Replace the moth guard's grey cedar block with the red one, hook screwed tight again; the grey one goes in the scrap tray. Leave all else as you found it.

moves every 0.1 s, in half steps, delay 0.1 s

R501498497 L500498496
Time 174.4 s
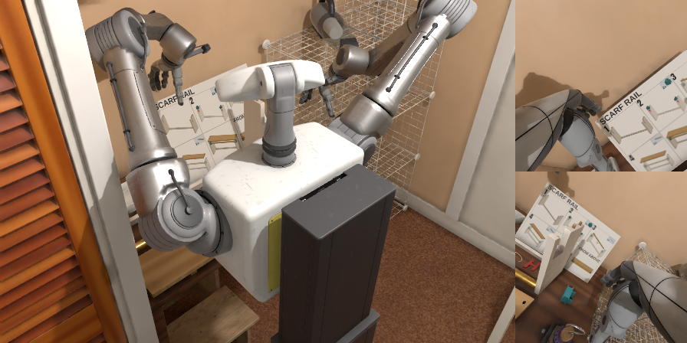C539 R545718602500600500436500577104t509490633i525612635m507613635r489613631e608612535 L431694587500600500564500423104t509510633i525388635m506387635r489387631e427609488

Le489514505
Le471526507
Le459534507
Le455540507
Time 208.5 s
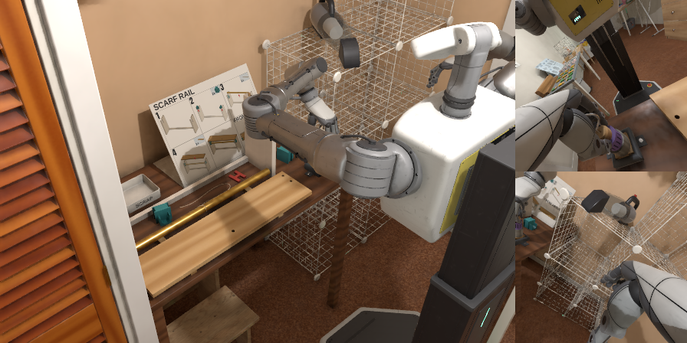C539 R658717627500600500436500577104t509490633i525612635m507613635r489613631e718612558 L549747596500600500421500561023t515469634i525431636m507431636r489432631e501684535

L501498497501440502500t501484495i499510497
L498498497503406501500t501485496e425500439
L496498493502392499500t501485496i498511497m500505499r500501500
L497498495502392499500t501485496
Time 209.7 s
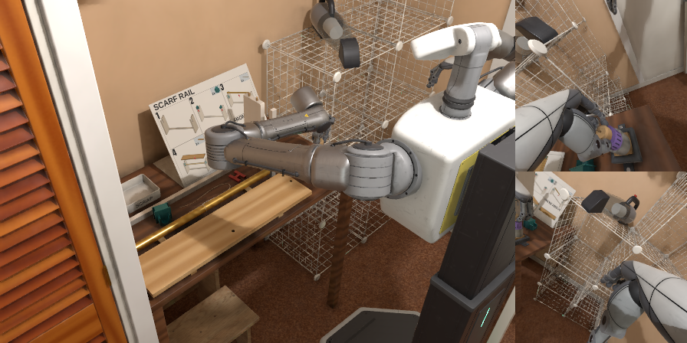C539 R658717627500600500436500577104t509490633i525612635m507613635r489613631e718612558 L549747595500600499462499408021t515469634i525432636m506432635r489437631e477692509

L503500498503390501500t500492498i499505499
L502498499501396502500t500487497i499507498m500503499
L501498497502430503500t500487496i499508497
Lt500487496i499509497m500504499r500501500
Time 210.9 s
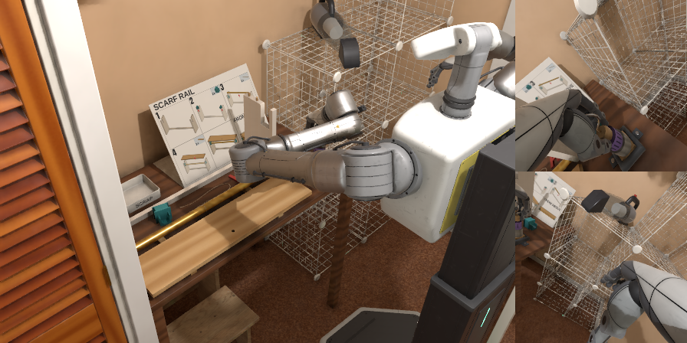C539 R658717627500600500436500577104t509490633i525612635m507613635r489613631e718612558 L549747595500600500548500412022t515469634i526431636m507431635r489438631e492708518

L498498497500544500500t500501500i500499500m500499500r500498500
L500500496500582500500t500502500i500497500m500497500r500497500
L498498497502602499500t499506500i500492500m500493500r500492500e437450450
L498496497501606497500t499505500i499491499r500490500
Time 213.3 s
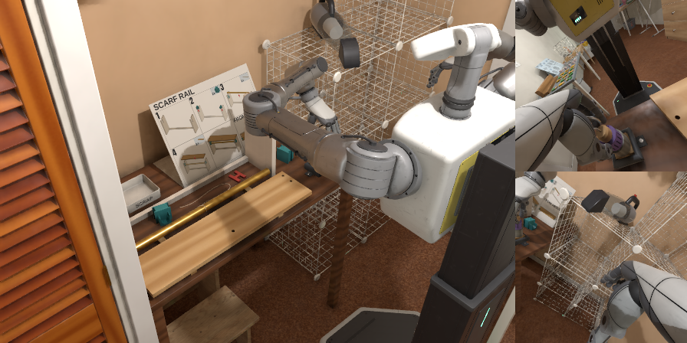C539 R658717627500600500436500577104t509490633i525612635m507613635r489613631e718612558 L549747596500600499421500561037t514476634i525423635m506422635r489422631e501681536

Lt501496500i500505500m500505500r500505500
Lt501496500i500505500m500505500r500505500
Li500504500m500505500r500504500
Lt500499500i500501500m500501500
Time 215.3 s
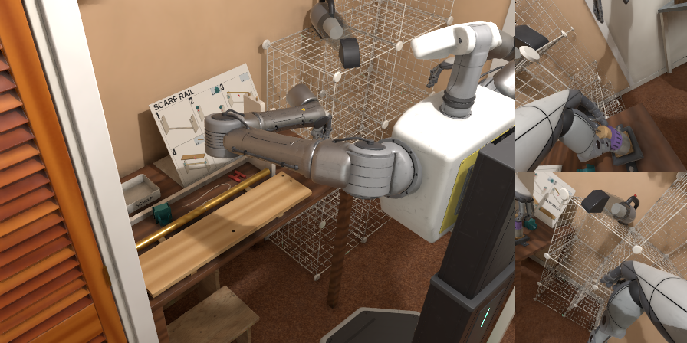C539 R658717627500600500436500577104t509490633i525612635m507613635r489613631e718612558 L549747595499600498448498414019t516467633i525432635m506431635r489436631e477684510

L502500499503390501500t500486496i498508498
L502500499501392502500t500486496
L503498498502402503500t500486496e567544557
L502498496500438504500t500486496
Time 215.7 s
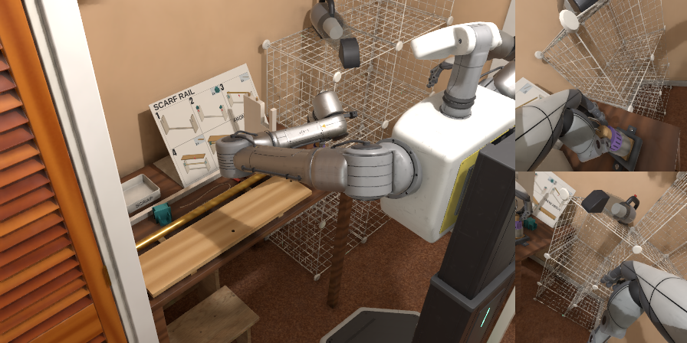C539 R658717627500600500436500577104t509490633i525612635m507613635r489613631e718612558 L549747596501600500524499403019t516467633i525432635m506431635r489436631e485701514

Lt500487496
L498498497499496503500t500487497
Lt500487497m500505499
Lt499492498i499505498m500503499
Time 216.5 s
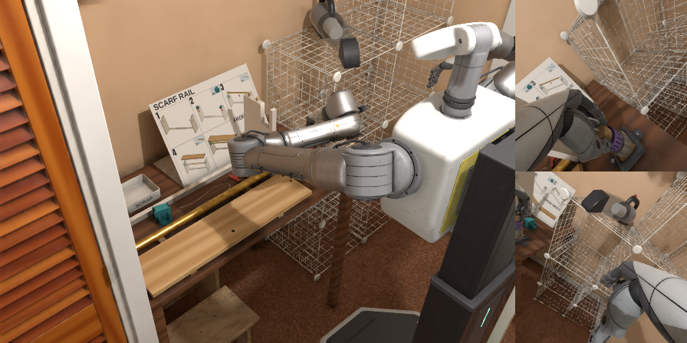C539 R658717627500600500436500577104t509490633i525612635m507613635r489613631e718612558 L549747595499600500549500413021t516468634i525432635m506431635r489436631e491704519

L498498497500518500500r500498500
L498500497500552500500i500499500m500499500r500498500
L498500497500586500500t500503500i500496500m500496500r500496500e443458456
L498498497501602497500t499507500i500492500m500494500r500492500
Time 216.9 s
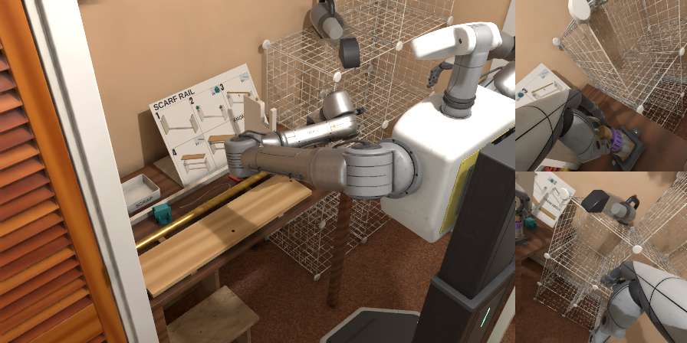C539 R658717627500600500436500577104t509490633i525612635m507613635r489613631e718612558 L550747595499600499532500405024t515469634i525430635m506429635r489435631e487702516

L498494497501606497500r500490500
L498496497501608497500t499503500i500496500r500491500
L497496499501606497500
L498494501501596497500
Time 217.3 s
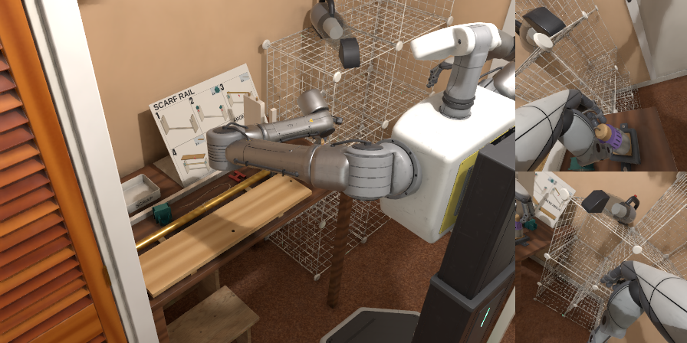C539 R658717627500600500436500577104t509490633i525612635m507613635r489613631e718612558 L549748595498600499458498409037t514476634i525423635m506423635r489424631e477688510

L497492502501586497500
L497494502499588498500e525492536
L500494500499594498500
L504496495498602497500
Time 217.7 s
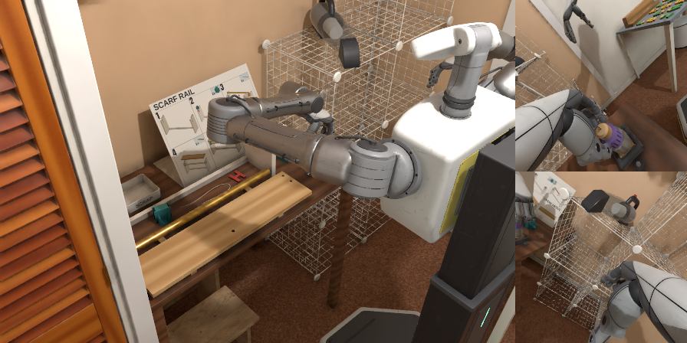C539 R658717627500600500436500577104t509490633i525612635m507613635r489613631e718612558 L548748596498600501411498455037t514476634i525422635m506423635r489422631e479675515

L503494498498606497500
L503496498497606499500
L503496498498606501500
L503496498498584501500e579496564
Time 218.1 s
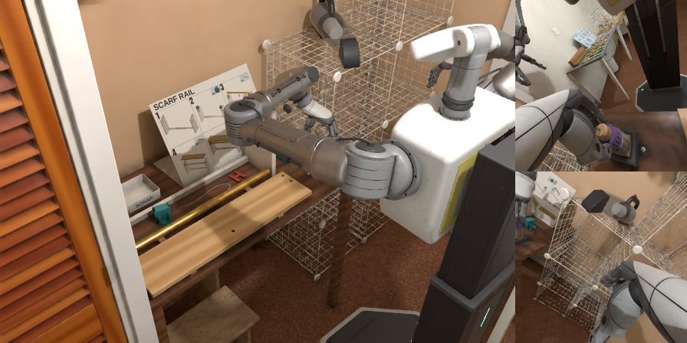C539 R658717627500600500436500577104t509490633i525612635m507613635r489613631e718612557 L549747596500600501404500527037t514476634i525422635m506423635r489422631e491683527

L503496498498544501500
hold
hold
hold
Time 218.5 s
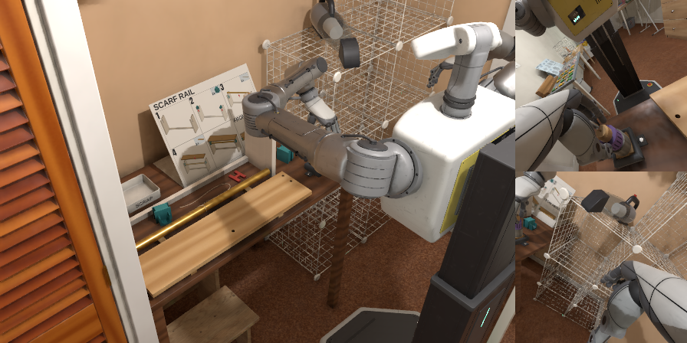C539 R658717627500600500436500577104t509490633i525612635m507613635r489613631e718612558 L549747596500600501421500562037t514476634i525422635m506423635r489422631e500682535

Lt501497500i500503500m501503500r500504500
L501498497t501495500i500506500m501505500r500505500
Li500509500r500505500
Lt501496500i500504500m500505500r500505500
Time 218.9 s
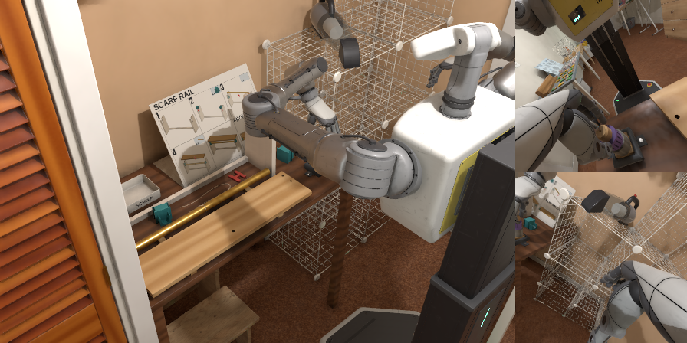C539 R658717627500600500436500577104t509490633i525612635m507613635r489613631e718612558 L549747596500600500421500562031t515473634i525425635m507426635r489425631e500682535

Lt500497500i500504500m500505500r500505500
Lt500497500
Lt500501500i499500500m500501500r500503500
Lt501489497i499505498m500503498r500504500
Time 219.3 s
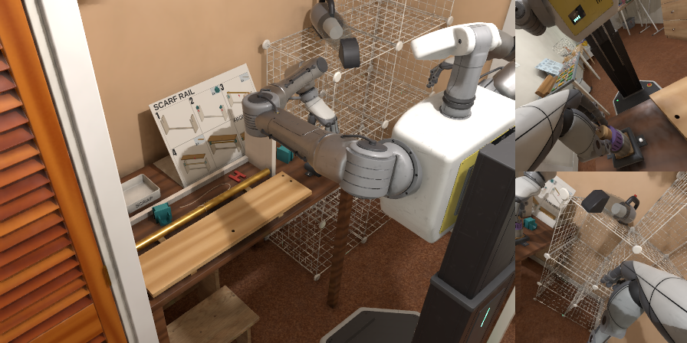C539 R658717627500600500436500577104t509490633i525612635m507613635r489613631e718612558 L549747596500600500421500562023t515470634i525431635m507431636r489431631e500682535

Lt502479493i499510496m499505497
Lt502477492i499512496m499506497
L501498497500476500500t502479494m500507498
L500498496500434500500t500488497i499508498m500505499r500501500
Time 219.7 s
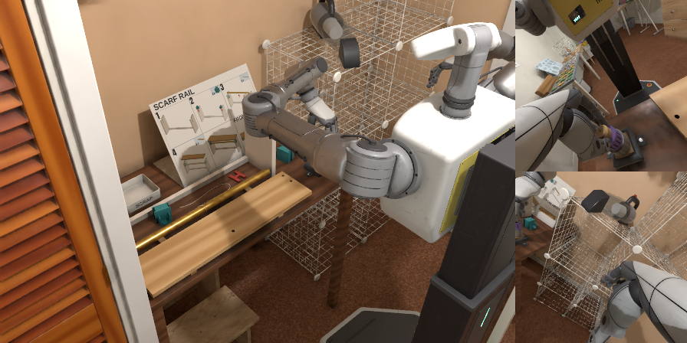C539 R658717627500600500436500577104t509490633i525612635m507613635r489613631e718612558 L549747596500600500421500562020t516467633i525431635m506431635r489435631e500682535

L497498495500404500500t500487496m500506498e425496439
L497498495502394499500t501485496i499509498
L498498497502394499500t501484495i498510497
L498498497502400499500t501484495
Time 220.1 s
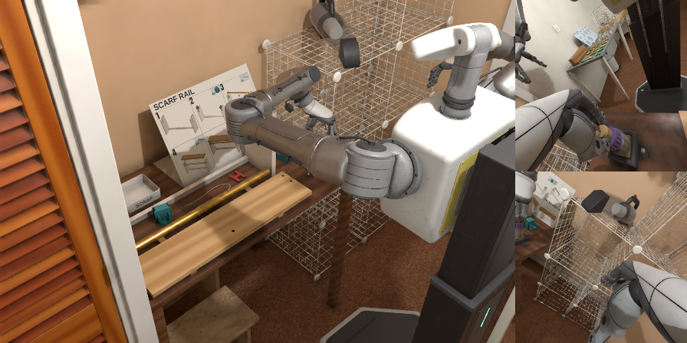C539 R658717627500600500436500577104t509490633i525612635m507613635r489613631e718612558 L549747596499600500400499507020t516467634i525431635m506431635r489436631e487681524

L500500496502406499500t500486496i499509497
L501500494503410498500t500487496i499508498e468494457
Re500500507 L502500492503412498500t500487496
L502500492503408498500t500487496m500505498
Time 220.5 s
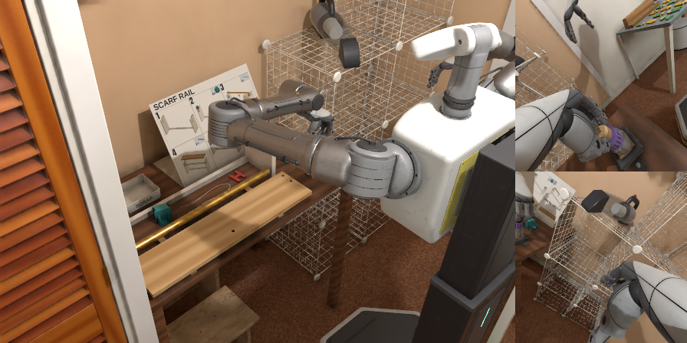C539 R658717627500600500436500577104t509490633i525612635m507613635r489613631e718612558 L549747596499600499419498441020t516467634i525432635m506431635r489436631e478676514

L501500494503400501500t500487496
L502498499503392501500t500487497
L502500499503390501500t500487497
L502500499504392502500t500487497
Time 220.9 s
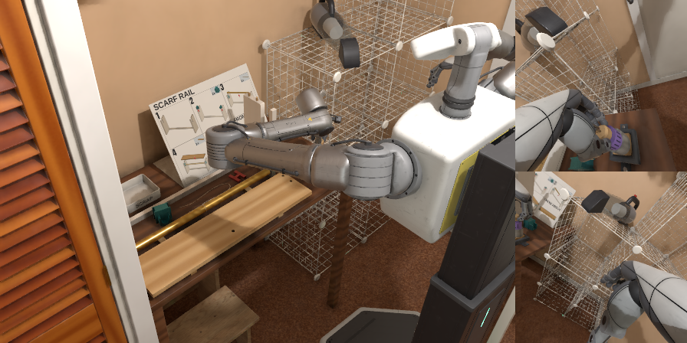C539 R658717627500600500436500577104t509490633i525612635m507613635r489613631e718612558 L549747595500600499468499405020t516467634i525432635m507431635r489436631e478692510

L502500499502392503500t500488496i499507498m500505499
L501498497502422503500t499489497m500504499
L501498497499464503500t499489497i499506498
L498498497t499489497
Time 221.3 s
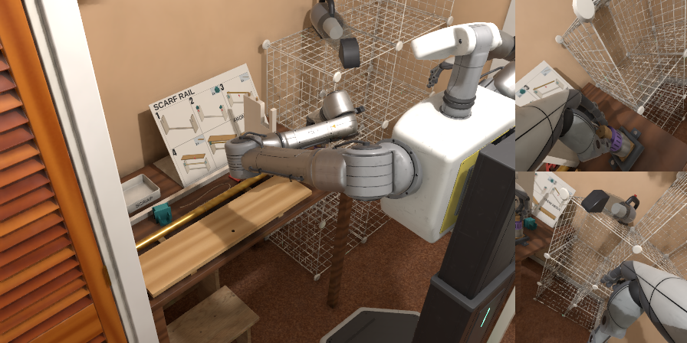C539 R658717627500600500436500577104t509490633i525612635m507613635r489613631e718612558 L550747595501600500546500411020t516468634i525432635m507431635r489436631e490705518

Lt499492498i499504499m500503499
L500498496501500502500t499493498
Lt499494498
L502500499500502500500t500497499i500502499m500501499
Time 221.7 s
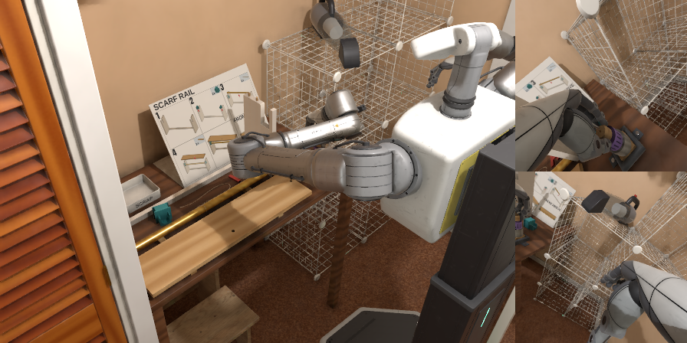C539 R658717627500600500436500577104t509490633i525612635m507613635r489613631e718612558 L549747595500600500549500413021t516468634i525431635m507431635r489436631e491705519

L499500498500504500500t500499500i501500500m500499500
L499498498500506500500t500500501i500499500r500499500
L498498497500508500500t500501500m500499500e492490498
L498498497500536500500i499499500m500499500r500498500e472478482
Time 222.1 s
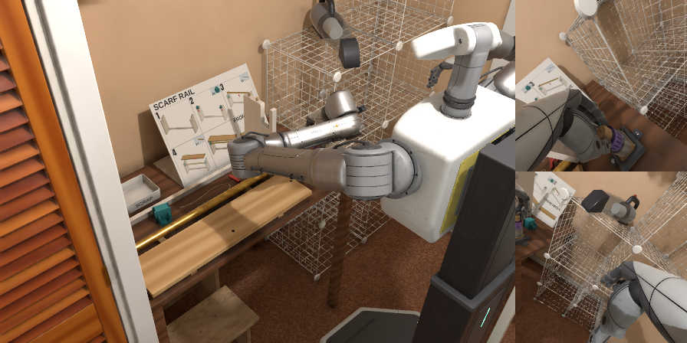C539 R658717627500600500436500577104t509490633i525612635m507613635r489613631e718612558 L550747595500600500547500412023t515469634i525431635m507430635r489436631e490705519

L498500497500576500500t500501499i500498500m500498500r500497500
L498498497500600500500t499505500i500494500m500494500r500493500e441450452
L498496497501606497500i500492500m500494500r500490500
L498496497501606497500t499504500i500495500r500491500
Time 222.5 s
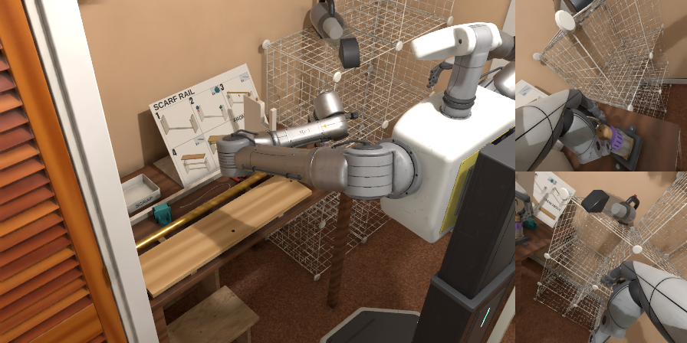C539 R658717627500600500436500577104t509490633i525612635m507613635r489613631e718612558 L549747595498600499503499400028t515471634i525427635m507427635r489432631e482698512

L499498498501606497500r500494500
L499496498501600497500t500501500
L497494499500590496500i500501500
L497494502501586497500e523466535
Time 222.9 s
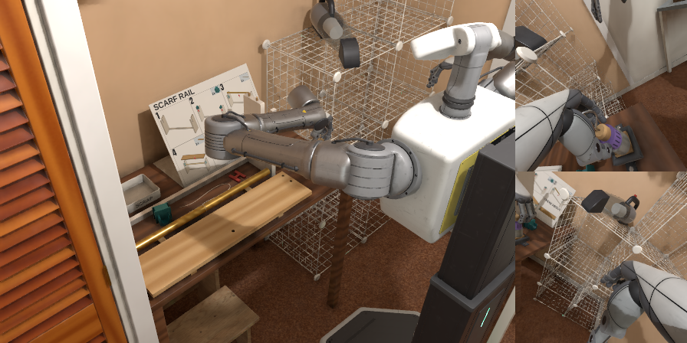C539 R658717627500600500436500577104t509490633i525612635m507613635r489613631e718612558 L549748595498600500433498425037t514475634i525422635m507423635r489422631e477680511

Re498500504 L498494501499592498500e532526539
L501496497499600498500
L502496496498604497500
L503494498497606499500
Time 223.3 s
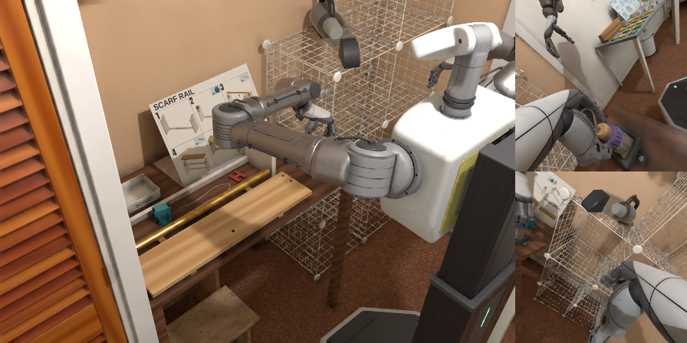C539 R658718627500600500436500577104t509490633i525612635m507613635r489613631e718612558 L548748596499600501402499482037t514476634i525423635m507423635r489422631e482680519

L506496498497606499500
L506496498497596499500e588496574
L502498496498560501500
hold
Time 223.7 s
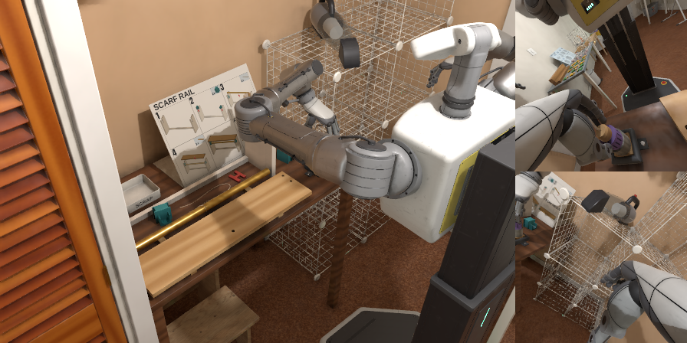C539 R658717627500600500436500577104t509490633i525612635m507613635r489613631e718612558 L549747596501600501415500553037t514476634i525423635m507423635r489422631e497683533

L500498496498504501500
hold
hold
L501498497
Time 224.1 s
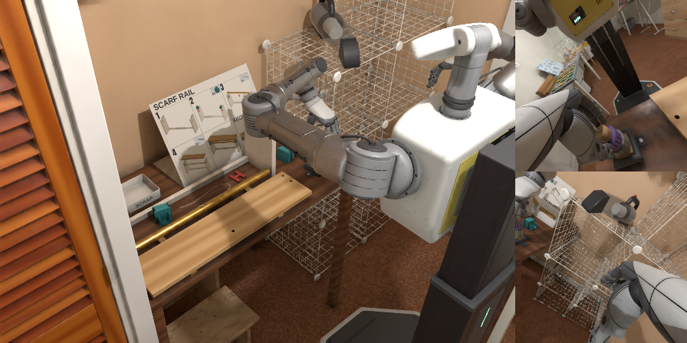C539 R658717627500600500436500577104t509490633i525612635m507613635r489613631e718612558 L549747596501600500421500561037t514476634i525423635m507423635r489422631e500682535

Lr500501500
Lt501497500i500503500m500504500r500504500
Lt501496500i500505500m500505500r500505500
Lt501496500m500505500r500505500
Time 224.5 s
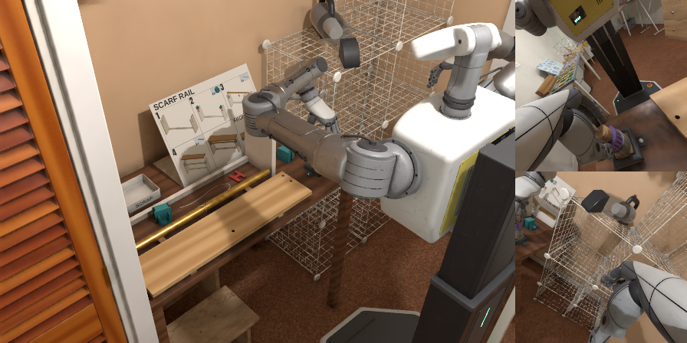C539 R658717627500600500436500577104t509490633i525612635m507613635r489613631e718612558 L549747596500600500421500561035t514475634i525424635m507424635r489423631e500682535

Lt501497500i500505500m500505500r500505500
Lt500497500i500505500m500505500r500505500
Lt500497500
Lt501497500m500501500
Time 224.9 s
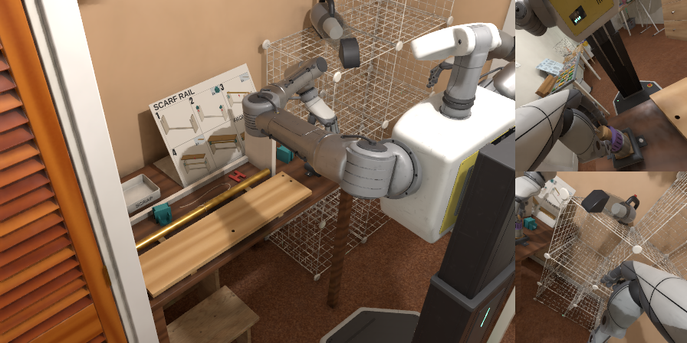C539 R658717627500600500436500577104t509490633i525612635m507613635r489613631e718612558 L549747596500600500421500561024t515471634i525430635m507430636r489430631e500682535

Lt500495499i500503499m500502499r500503500
Lt501486496i499507498m499505498r500505500
Lt502480493i498511496m499507497
L501498497501474502500t501486496i499508498m500506498
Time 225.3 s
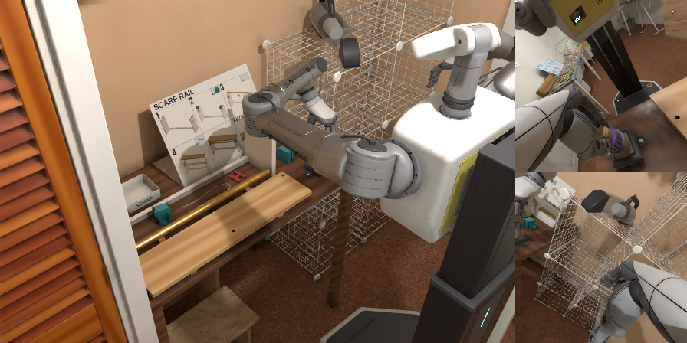C539 R658717627500600500436500577104t509490633i525612635m507613635r489613631e718612558 L549747596500600500421500561020t516468634i525432635m506431635r489435632e500682535

L501498497501430502500t500490498r500502500
L497498495500402500500t500490498e424498437
L494498494502392499500t500488497
L497498495502394499500t500487497
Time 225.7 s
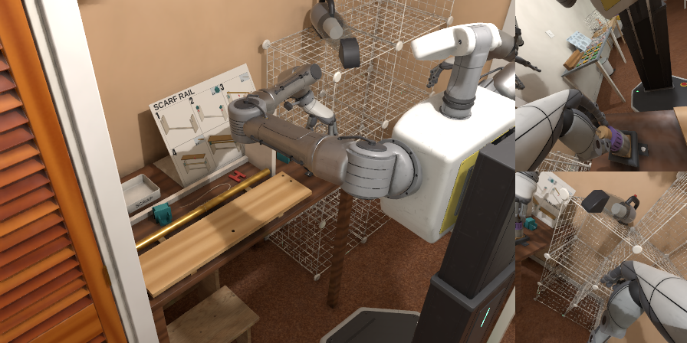C539 R658717627500600500436500577104t509490633i525612635m507613635r489613631e718612558 L549747596499600499401499515020t515468634i525433635m507432635r489438631e491682528

L500500496503400498500t500489497
L500500496503406498500t500491498i499506499m500505499
L501500494503410498500t500492498i499505499m500504499e470498460
L500500493502412499500t500493498
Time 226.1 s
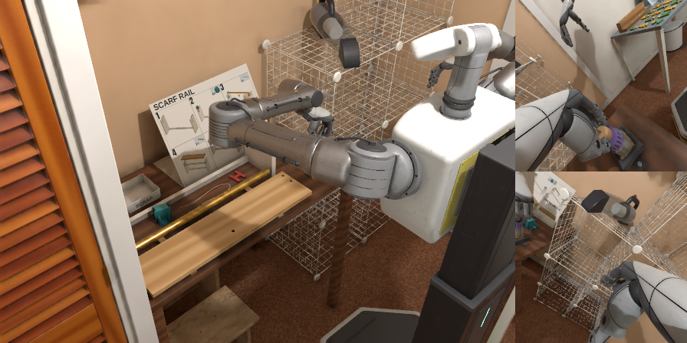C539 R658717627500600500436500577104t509490633i525612635m507613635r489613631e718612558 L549747596499600499416498446020t515468634i526433636m507431636r489438631e479676515

L502502492502406499500t500495499i499504499m500503499e492580469
L501500494504398500500t500496499i499503499
L501500497504392500500t500496499
L502500499503392501500t500496499
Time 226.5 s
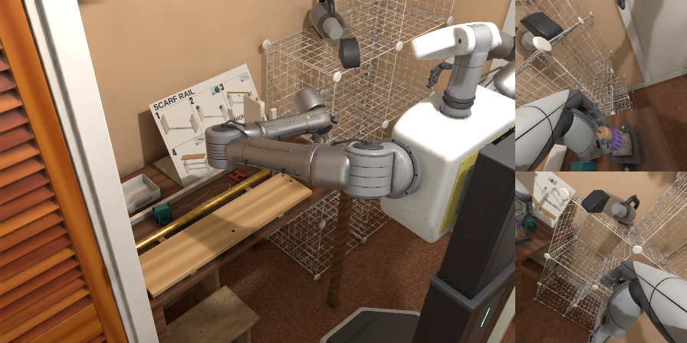C539 R658717627500600500436500577104t509490633i525612635m507613635r489613631e718612558 L549747595500600499470499405021t515469634i525433636m507432636r489438631e477689509

L503500498501392502500t500495499e559560548
L503500498501394502500t500494498
L502498496502426503500t500493498
L502498496500468504500t500493498
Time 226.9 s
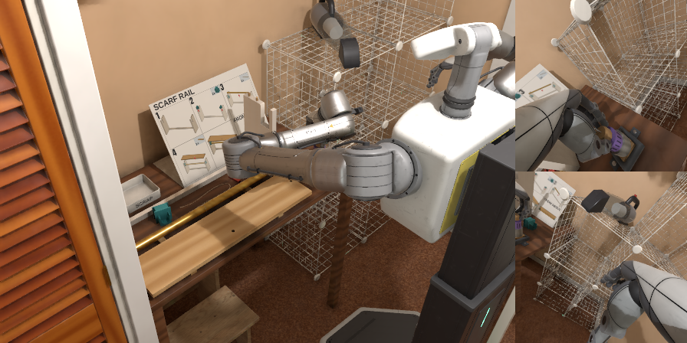C539 R658717627500600500436500577104t509490633i525612635m507613635r489613631e718612558 L549747596501600500536499407021t515469634i525433635m507432636r489438631e487703516

Lt500491498i499505498m500503499
L498498497t500494499i499504499
L498498497500500500500t500494499
L501498497t500493499
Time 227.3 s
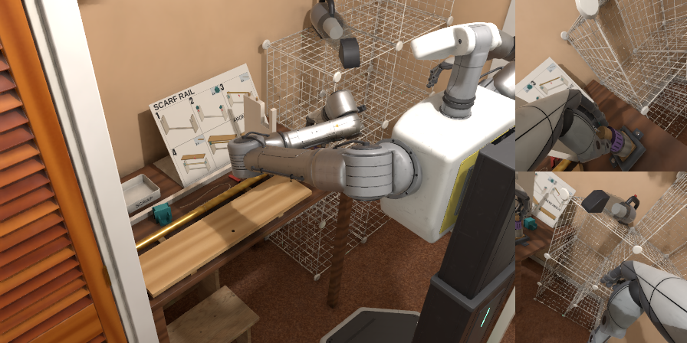C539 R658717627500600500436500577104t509490633i525612635m507613635r489613631e718612558 L549747595500600500549500413021t515469634i525433635m507432636r489438631e491705519

Lt500494499i499503499
Lt500498500i500501500m500501500
L499500498500504500500t500501500i500500499m500499500
L499500498500506500500i500499500r500499500
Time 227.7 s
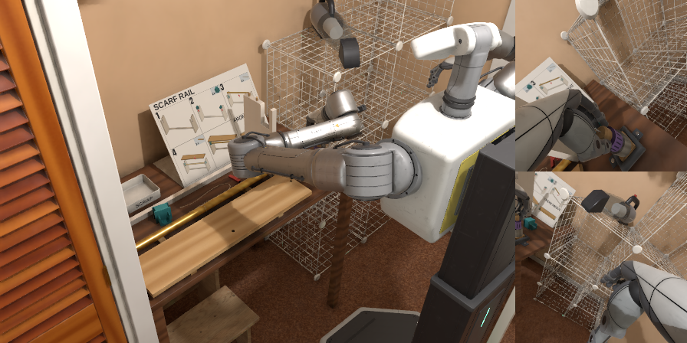C539 R658717627500600500436500577104t509490633i525612635m507613635r489613631e718612558 L549747595500600500549500413022t515470634i525432636m507431636r489438631e491705519

L500498496500510500500t500501500m500499500r500498500
L500498496500540500500t500501500i500499500m500499500r500498500e468474480
L498498497500578500500t500502500i500498500m500498500r500497500
L498498497500600500500t499506500i500492500m500493500r500493500
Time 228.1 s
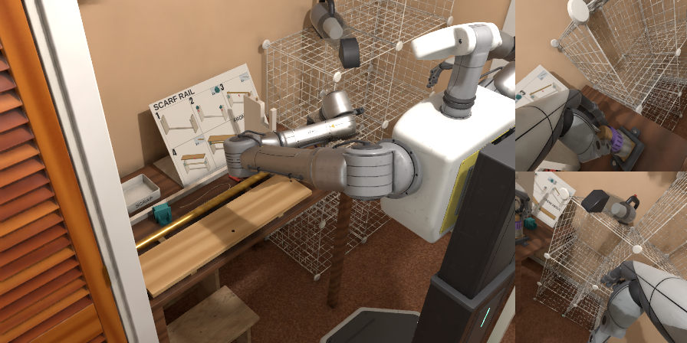C539 R658717627500600500436500577104t509490633i525612635m507613635r489613631e718612558 L550747596499600499529500404025t515471634i525430635m507430636r489436631e488703517

L498496497501606497500i500491500r500490500
L498498497501608497500t500503500i500495500r500490500e459420476
L498498497501606497500r500492500
L497494499501598497500
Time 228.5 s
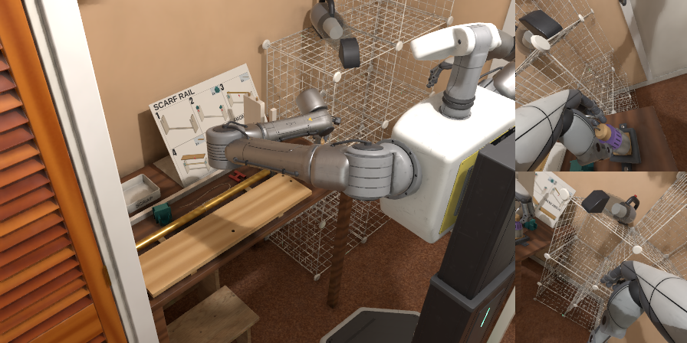C539 R658717627500600500436500577104t509490633i525612635m507613635r489613631e718612558 L549748595498600499454499411037t514476634i525422636m507423636r489425631e478690510

L496494500500590496500e510418531
Re499500506 L497494502501586497500m500500499
L500494500499590498500
L502492499499596498500
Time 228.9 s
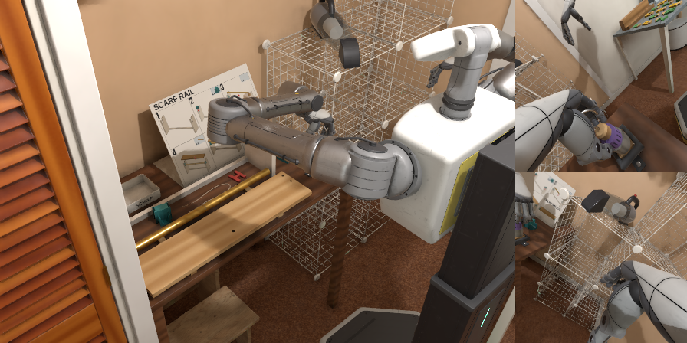C539 R658717627500600500436500577104t509490633i525612635m507613635r489613631e718612558 L549747596498600501409499458037t514476634i525423636m507423635r489422631e479674515

L503498498496602498500
L503496498497604499500
L503496498497606499500
L503496498498596501500e586502571
